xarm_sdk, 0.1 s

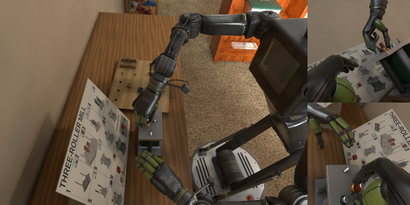R 576 54 159, 0 0 -100, 73 68 0, 15, tips 14 32 124, 23 62 125, 6 62 125, -10 43 56, -22 42 51. L 581 207 107, 44 -67 -60, -42 43 -80, 96, tips 15 12 123, 21 -106 124, 4 -106 125, -13 -107 122, -28 -104 102. Base. Camera 668 555 839, -14 -65 -74, -99 16 5
right.set_servo_cartesian([575.9, 54.4, 159.0, 180.0, 0.4, 132.9])
right.set_gripper_position(136)
right.move_thumb(14.2, 31.6, 123.7)
right.move_index(23.4, 61.8, 124.9)
right.move_middle(5.7, 62.3, 124.9)
right.move_ring(-10.5, 42.9, 55.8)
right.move_little(-22.0, 42.0, 50.9)
left.set_servo_cartesian([581.2, 206.9, 106.5, -126.8, -5.2, -143.0])
left.set_gripper_position(850)
left.move_thumb(15.0, 12.0, 123.1)
left.move_index(21.1, -105.7, 124.2)
left.move_middle(4.0, -106.2, 125.3)
left.move_ring(-12.5, -106.9, 121.5)
left.move_little(-28.1, -104.4, 102.2)
base.move(0.0, 0.0, 0.0)

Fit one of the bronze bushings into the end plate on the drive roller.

right.set_servo_cartesian([575.3, 54.5, 157.8, 180.0, 0.4, 132.9])
right.set_gripper_position(1)
right.move_thumb(16.8, 51.4, 116.7)
right.move_index(21.3, 49.4, 120.8)
right.move_middle(5.6, 54.1, 121.7)
right.move_ring(-10.2, 42.6, 55.8)
right.move_little(-21.3, 41.1, 51.6)
left.set_servo_cartesian([581.1, 206.9, 106.6, -126.8, -5.2, -143.1])
left.move_thumb(15.0, 11.9, 123.1)
left.move_index(21.1, -105.6, 124.2)
base.move(0.0, 0.1, 0.0)
